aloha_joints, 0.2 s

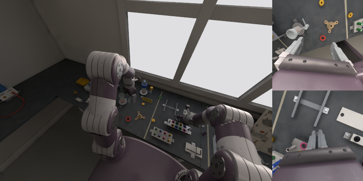R joints 2 18 64 80 115 18 35, 487 -140 46, 43 26 -86, 52 -85 0, 9. L joints 12 11 16 111 0 42 135, 392 259 222, -1 0 -100, -54 -84 0, 94. Torso joints 780. Base. Camera 14 33 794, 60 28 -75, 42 -91 0
[0.208, 0.189, 0.285, 1.939, -0.004, 0.734, 2.361, 1.00, 0.029, 0.307, 1.111, 1.398, 2.006, 0.308, 0.602, 0.10, 0.780, 0.000, 0.000, 0.000]

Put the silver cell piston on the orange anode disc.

[0.208, 0.188, 0.285, 1.940, -0.004, 0.734, 2.361, 1.00, 0.027, 0.306, 1.111, 1.399, 2.007, 0.307, 0.603, 0.08, 0.780, 0.000, 0.000, 0.000]
